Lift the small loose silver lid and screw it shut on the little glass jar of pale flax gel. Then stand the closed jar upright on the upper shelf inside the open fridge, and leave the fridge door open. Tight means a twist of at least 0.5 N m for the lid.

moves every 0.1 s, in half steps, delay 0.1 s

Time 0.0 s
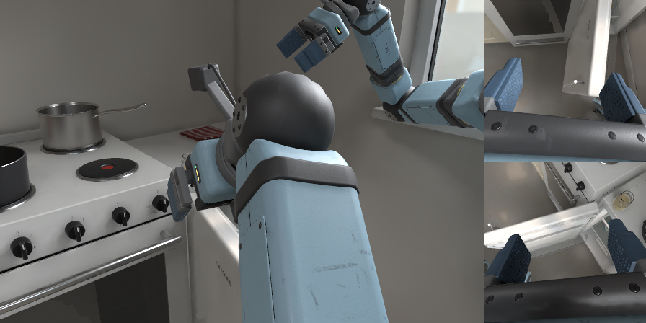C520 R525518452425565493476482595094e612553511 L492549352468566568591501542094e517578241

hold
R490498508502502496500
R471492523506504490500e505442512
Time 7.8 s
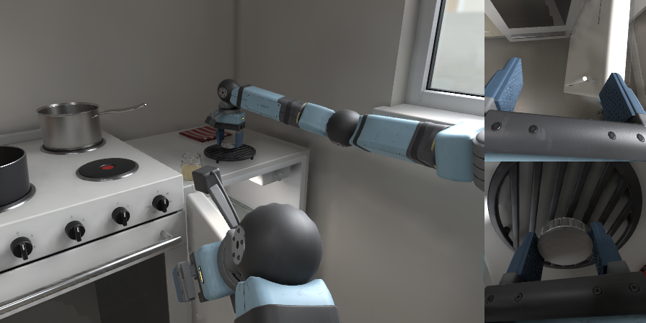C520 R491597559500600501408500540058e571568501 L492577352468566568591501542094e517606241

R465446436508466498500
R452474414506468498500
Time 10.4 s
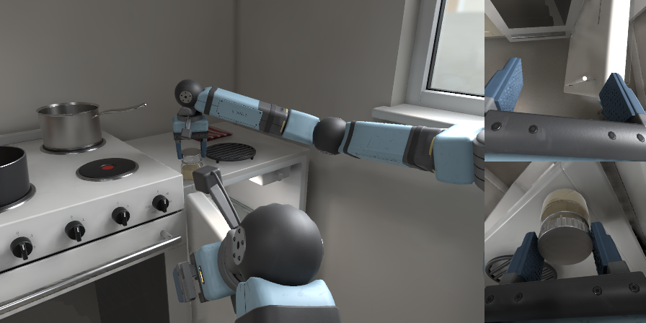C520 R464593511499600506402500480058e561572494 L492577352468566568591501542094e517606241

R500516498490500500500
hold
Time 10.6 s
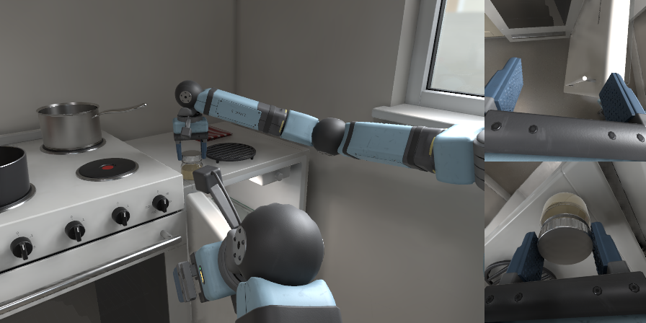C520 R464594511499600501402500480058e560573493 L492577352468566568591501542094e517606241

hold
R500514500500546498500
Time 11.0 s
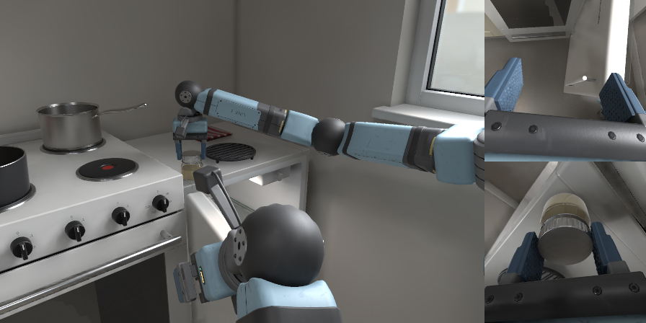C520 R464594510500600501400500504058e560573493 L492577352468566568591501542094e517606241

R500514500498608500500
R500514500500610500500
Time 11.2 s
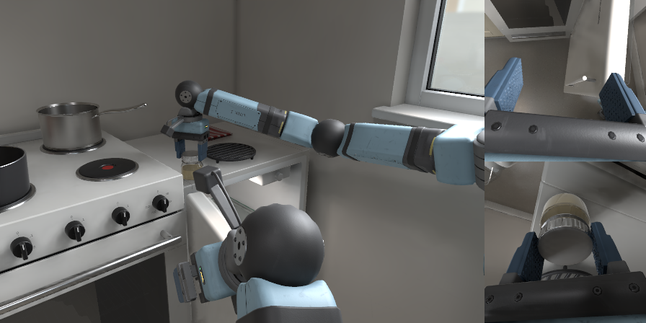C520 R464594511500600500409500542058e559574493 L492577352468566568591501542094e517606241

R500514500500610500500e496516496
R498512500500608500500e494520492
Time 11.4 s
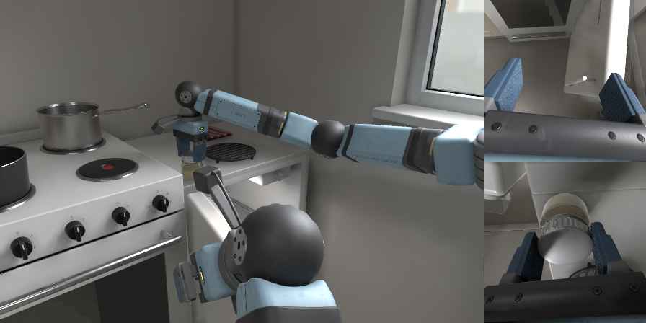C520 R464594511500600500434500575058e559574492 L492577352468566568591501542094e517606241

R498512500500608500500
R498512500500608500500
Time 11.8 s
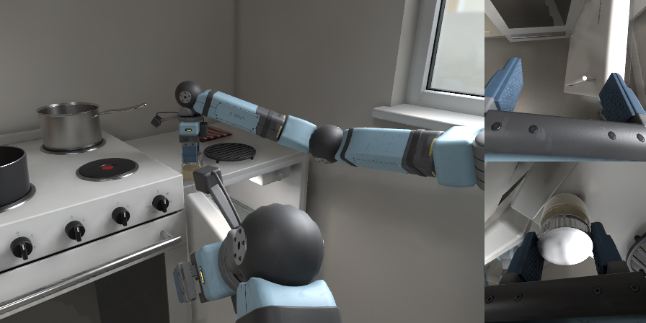C520 R464594511500600500509500600058e558577491 L492577352468566568591501542094e517606241

R498512498500610500500
R498512500500610500500e494520490
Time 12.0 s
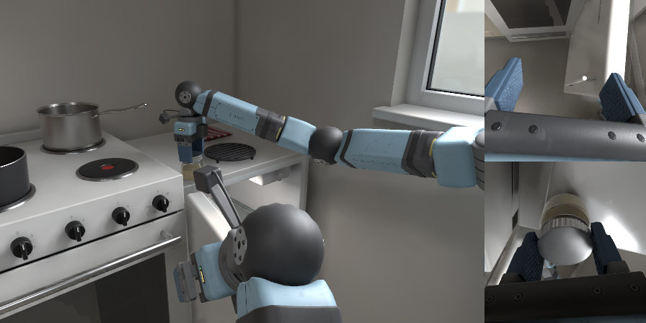C520 R464594511500600500548500588058e558578490 L492577352468566568591501542094e517606241

R498512500500608500500e494520490
R498510500500608500500e504504500
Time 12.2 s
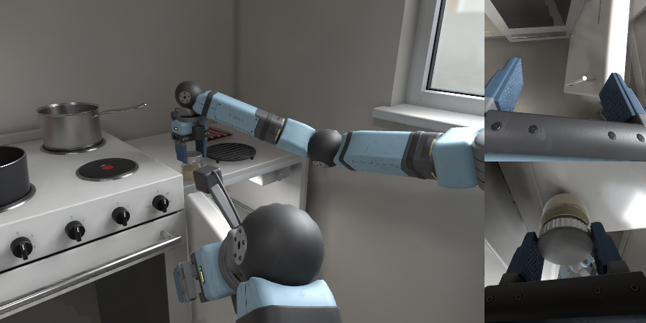C520 R464594511500600500579500561058e557580489 L492577352468566568591501542094e517606241

R498510500500610500500
R498510500500610500500
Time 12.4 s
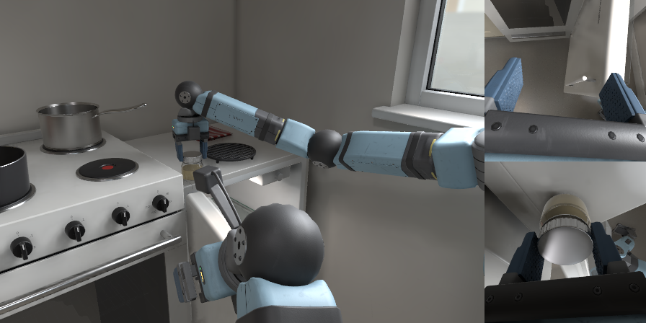C520 R464594511500600500597500525058e557580489 L492577352468566568591501542094e517606241

R498510500500608500500e502504500
R498510500500608500500e502500502
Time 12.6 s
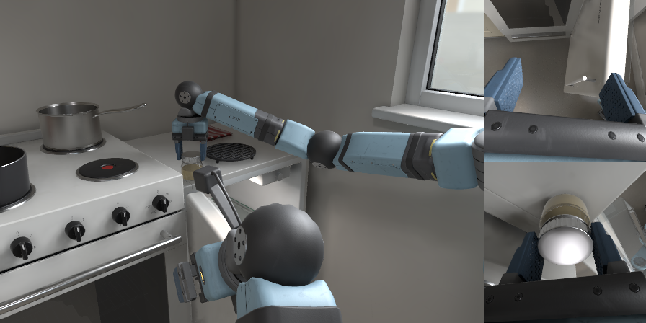C520 R464594511500600500599500484058e556580489 L492577352468566568591501542094e517606241

R498510500500610500500e500506498
R498510500500608500500e502504500
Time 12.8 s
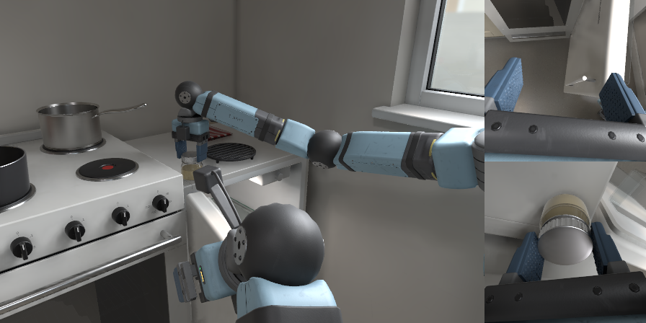C520 R464594510500600500584500446058e557580489 L492577352468566568591501542094e517606241

R498510500500600500500e502502502
R498510500500564500500
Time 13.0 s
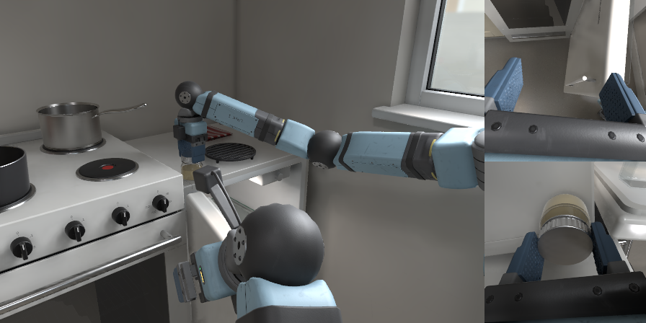C520 R464594510500600500557500418058e557580489 L492577352468566568591501542094e517606241

R498508500500524500500
hold
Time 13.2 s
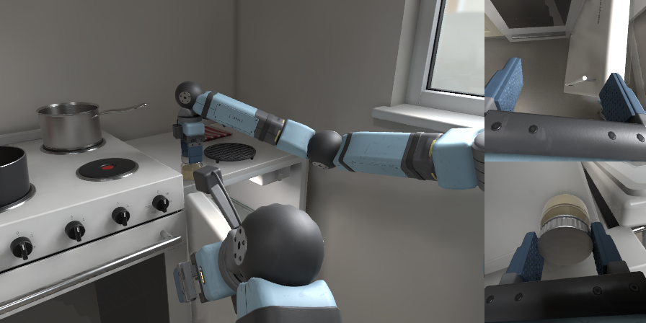C520 R464594510500600500540500409058e557580489 L492577352468566568591501542094e517606241

hold
R498476502500492500500
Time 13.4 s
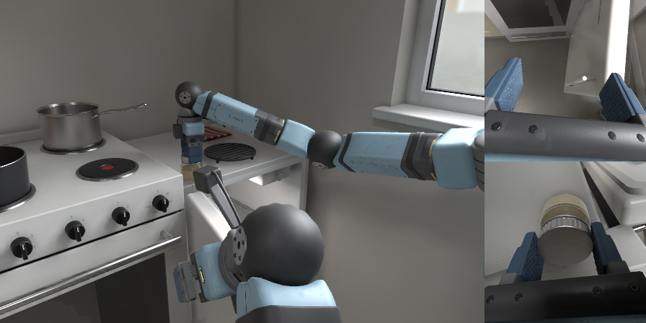C520 R464594510500600500540500408058e557580489 L492577352468566568591501542094e517606241

R498440502500482500500
R500406498502476500500
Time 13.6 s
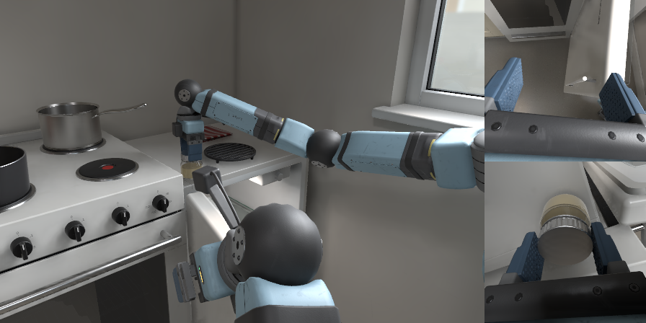C520 R464591511500600499544499410058e556579489 L492577353468567568591501542094e517606241

R502390496502472500500e494424506
R508394490504468502500e509418518
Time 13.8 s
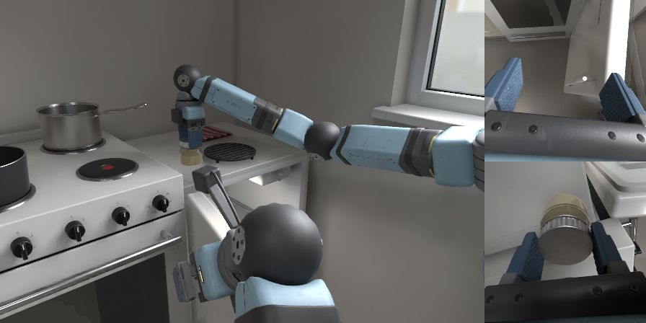C520 R464580510500600500553500415058e554574489 L492577352468566568591501542094e517606241

R517408485506466504500e527430525
R527434471510466506500e543454534
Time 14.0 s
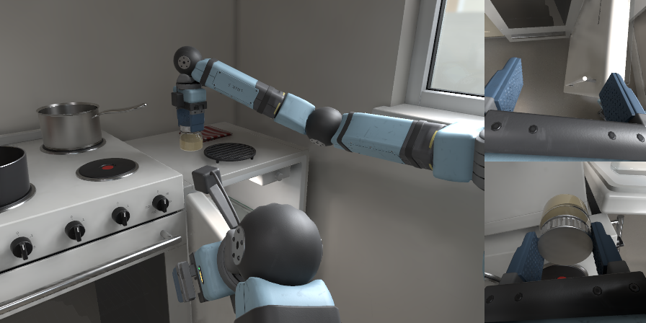C520 R465569509499600502563502422058e555565491 L492577352468566568591501542094e517606241

R534458461512466509500e554470538 Le500502500
R536472458514466509500e558474537
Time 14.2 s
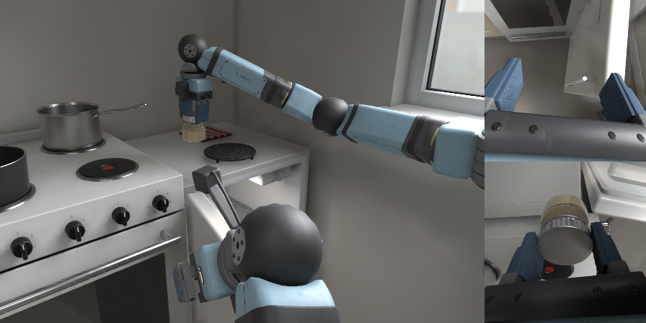C520 R469563506496600506572507431058e560559494 L492577352468566568591501542094e517606241

R538474456514466509500e557472535 Le500498500
R540474454514466509500e553478528
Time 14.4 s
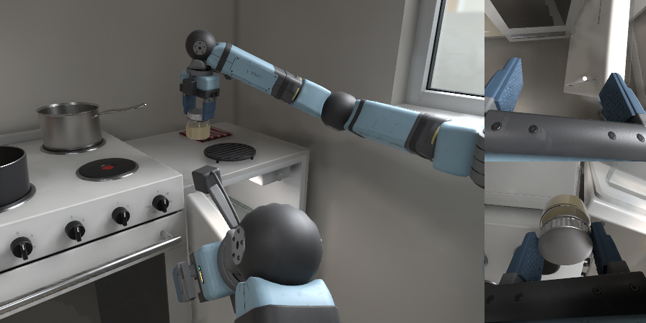C520 R472560501492599511581513442058e566556498 L492577352468566568591501542094e517606241

R538474454514466509500e543490522
R536474454514466509500e535496518 L500500500
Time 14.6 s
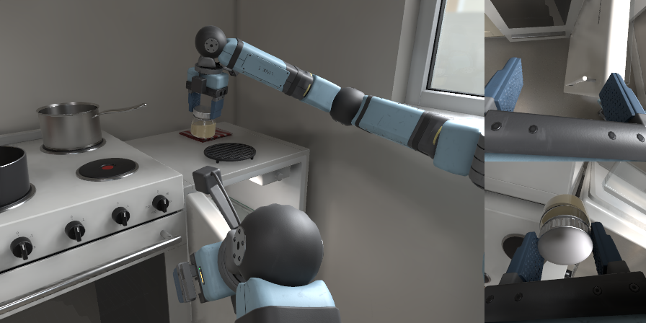C520 R477557496487598515587519454058e572554502 L492577352468566568591501542094e517606242

R536474452512466507500e533496515
R538478450512464507500e529500513
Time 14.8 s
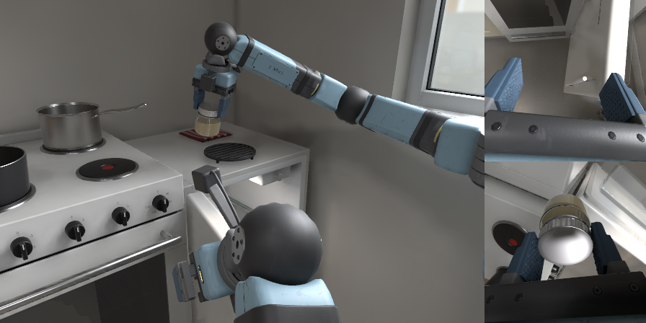C520 R481554491481597518591524467058e576553504 L492577352468566568591501542094e517606241

R536480446510464504500e528498511 L500500502502502500500
R534484445508464502500 L503498518508508500500
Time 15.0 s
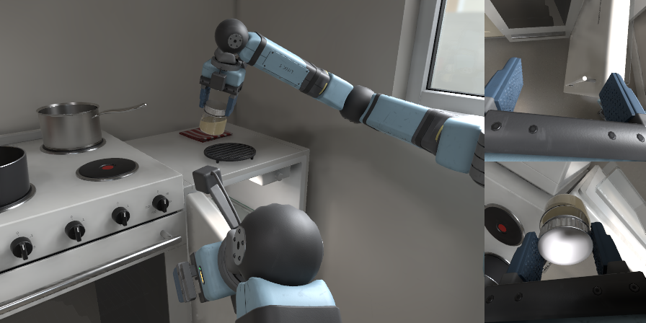C520 R485552485477595519594527481058e580553505 L492577352468566568591501542094e517606241

R533484443508464500500 L506494534516514499500
R531488441506462498500 L510490548522518499500
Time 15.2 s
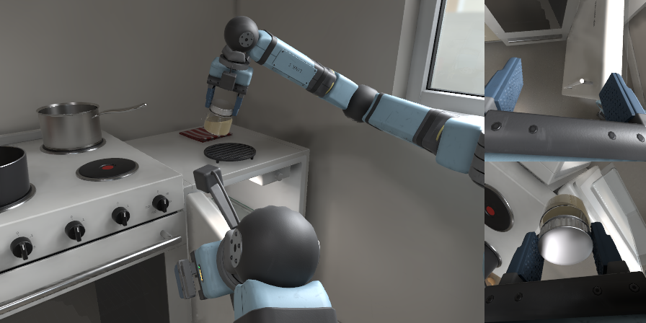C520 R489551479474595519596528495058e582553506 L493577355471563572592499538094e517607242

R529490441504462496500 L512488557526522499500
R529494441504464494500 L513488561526526499500
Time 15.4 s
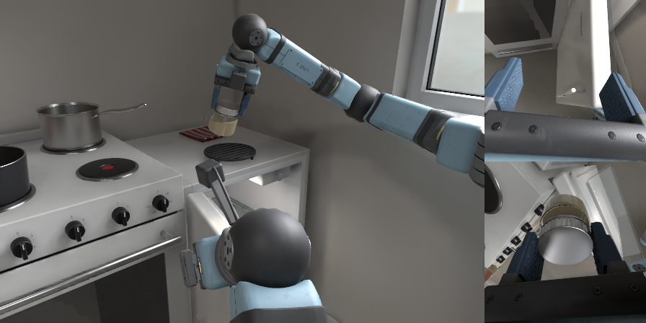C520 R492549472472595517596527510058e583553507 L494576361477557579595495531094e518610245

R529496439502464494500 L513488561526526499500
R527498437500462492500 L513488559528526499500
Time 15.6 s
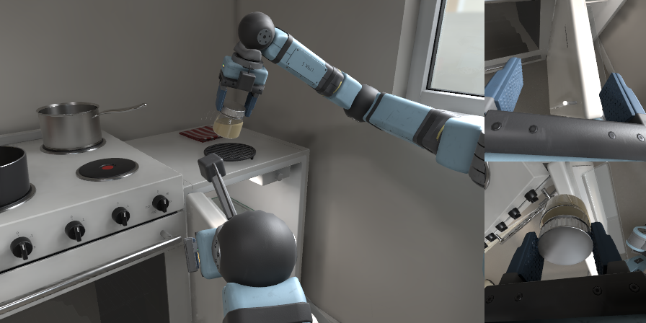C520 R496549466472595514594524524058e583553507 L495574368486549586598492520094e519613250

R525502437501464488500 L514486557528526499500
R523504437501464486500e486482493 L512486555526524499500
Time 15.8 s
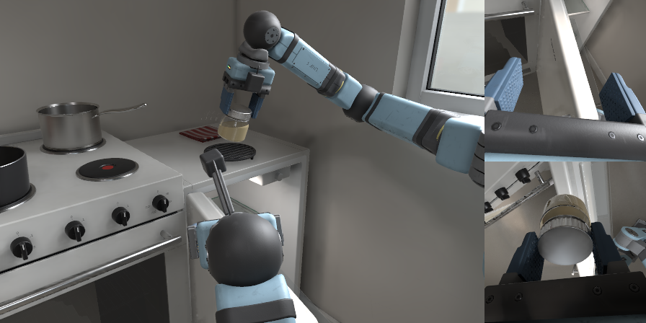C520 R499549459474596511590521537058e582553506 L497573374495539592599491509094e520615254

R521506439501464486500e492474496 L512486555526526499500
R523504439499466488500e490474494 L514486555526526499500
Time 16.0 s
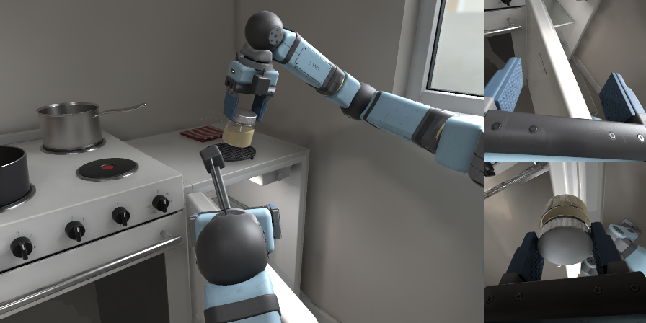C520 R501550452478597508585516549058e580551505 L498571380504530595599490499094e521618260

R523504439499466486500e486472491 L514486555526526499500
R523504439501464486500e482472489 L514486553524526499500
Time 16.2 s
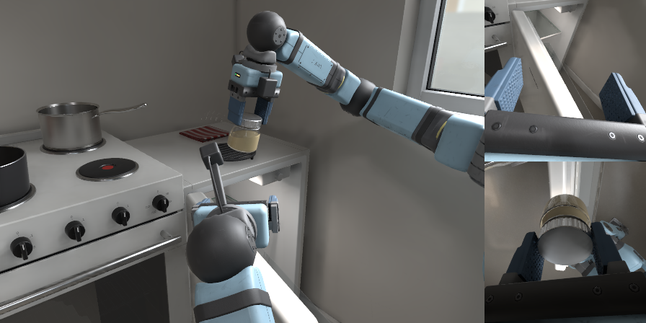C520 R504551445482598505579512560058e579548505 L499570386514521597599490488094e522620266

R523504439501464486500e479474487 L514484551524528499500
R523504439499466486500e479476487 L512484551526528499500
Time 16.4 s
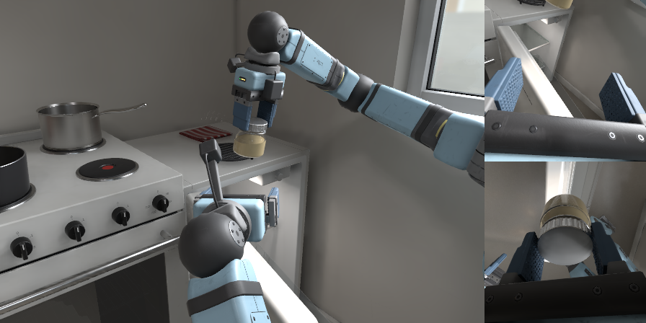C520 R506551438487599503570507571058e577545503 L501568392524512596597491476094e524622273

R523504441499466488500e479474485 L512486551524526499500
R522504445501468488500e477480485 L512486547522524499500
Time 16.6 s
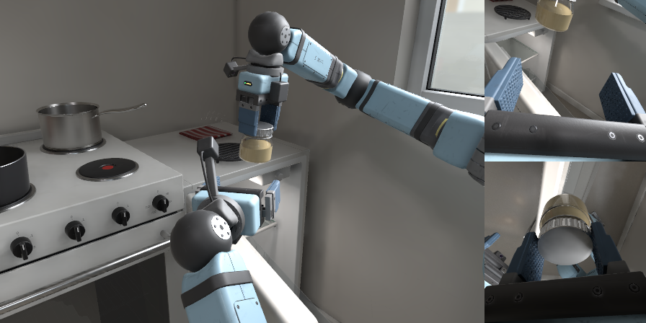C520 R509552432492600501561504579058e575542502 L502566398535502594594494465094e526623281

R520502449501470488500e473484483 L512488541520522501500
R514502461498478490500e481486487 L509492530514518501500
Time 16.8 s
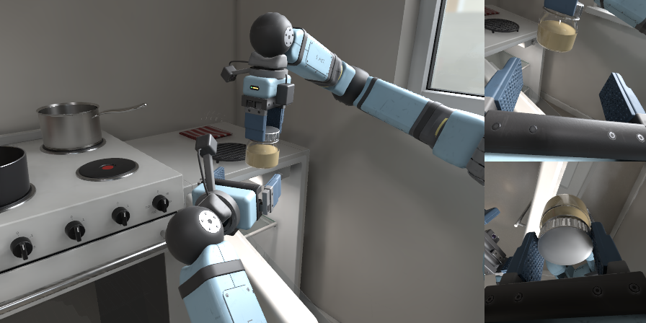C520 R511552426496600501551501586058e572540500 L504565403543494590590497456094e528623289

R509502474498486494500e488490491 L505494520510512498500
R505500488500492498500e496496498 L504496510
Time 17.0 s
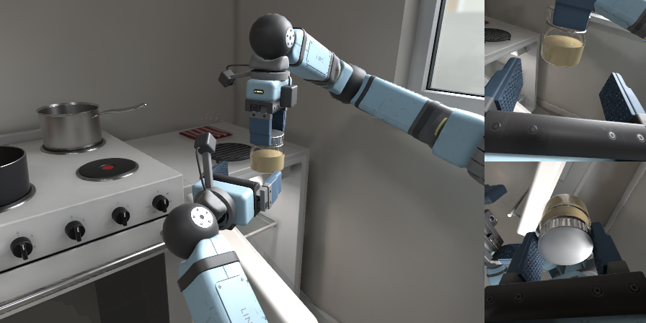C520 R512553422500600500544500590058e570538498 L504564406549490587587499451094e529622295

Re498496498 L502498504
R500498498 L500500500500500500500
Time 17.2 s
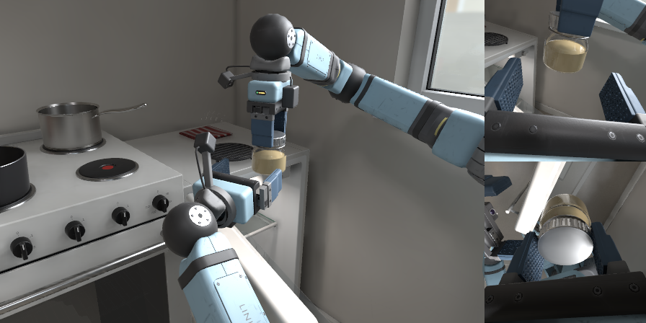C520 R513553421500600500542500591058e569538498 L505563407550489586586500450094e530622297

hold
hold
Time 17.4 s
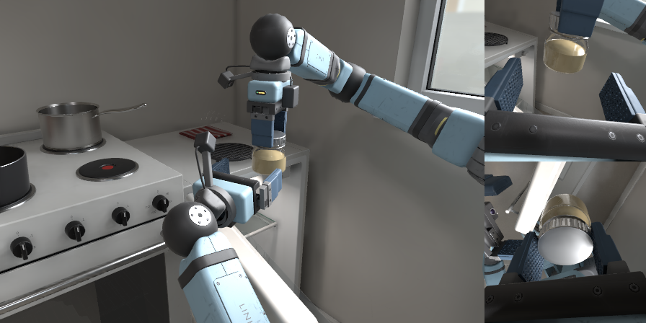C520 R513553421500600500542500591058e569537498 L505563407550488586586500450094e530622297

L513500525
L528500549e499488524
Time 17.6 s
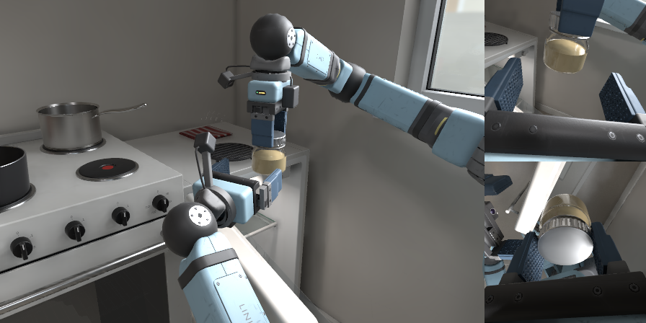C520 R513553421500600500542500591058e569537498 L505564407550488586586500450094e530622297

L539500562e493480522
L537500562e489476520
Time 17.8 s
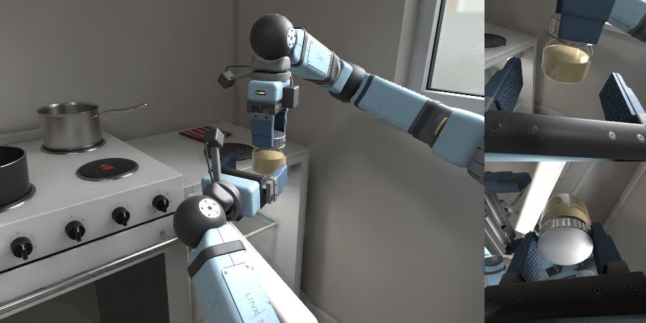C520 R513553421500600500542500591058e569537498 L509564414550489586586500450094e530621300

L530500551e487474513
L522500535
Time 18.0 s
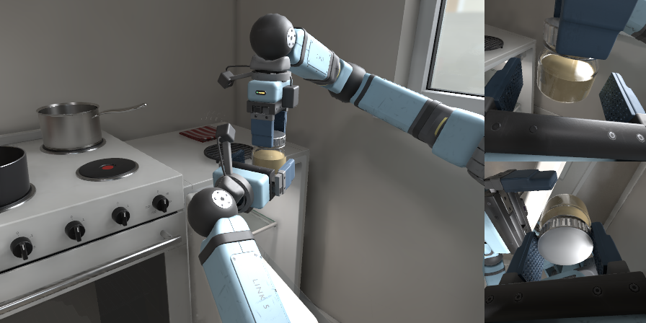C520 R513553421500600500542500591058e569537498 L513564421550488586586500449094e529618302

L511500517
L504500506
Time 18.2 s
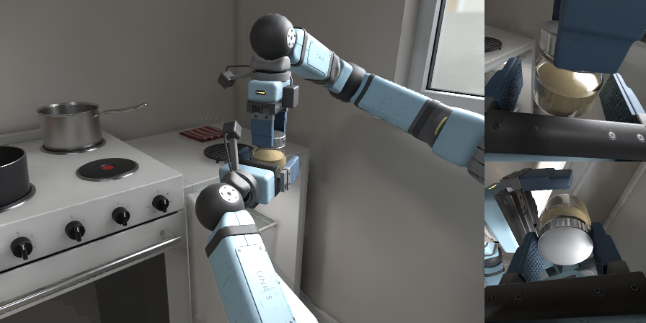C520 R513553421500600500542500591058e569537498 L515563424550489586586500449094e528616304

hold
L500500500500500502460
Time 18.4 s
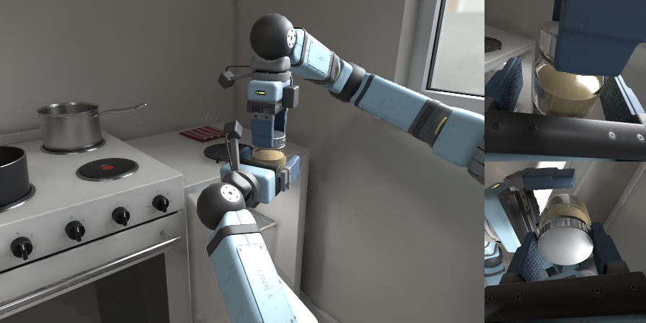C520 R513553421500600500542500591058e569537498 L515564424550488586586500450094e528616304

L500500498500500502460
L500500498500500500460
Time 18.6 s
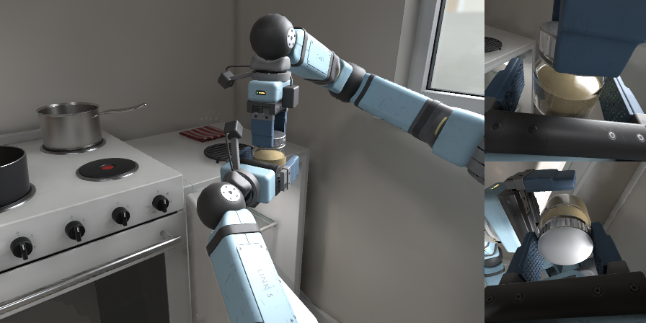C520 R513553421500600500542500591058e569537498 L515564424550489586586500450080e528616304

L500500500500500500460
R500500500500508500500 L500500500500500500490
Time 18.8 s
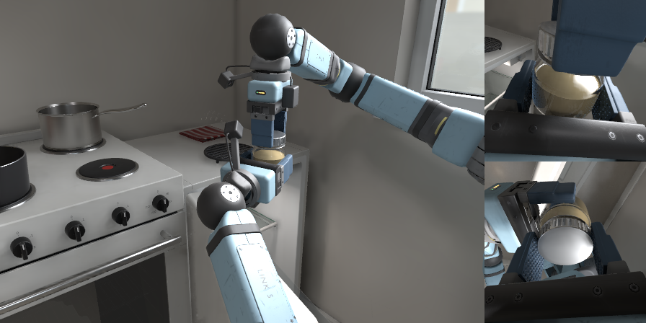C520 R513553421500600500542500591058e569537498 L515564424550489586586500450065e528616304

R500498500500546500500 L500500500500500500490
R500498500500586500500 L500500500500500500490
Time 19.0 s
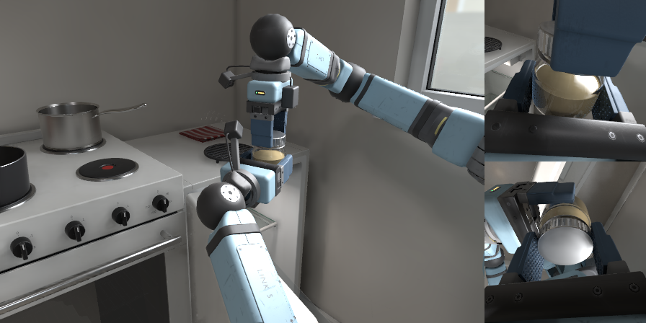C520 R513553421500600500548500588058e569537498 L515564424550489586586500450065e528616304

R500498500500598500500
R500498500500594500500
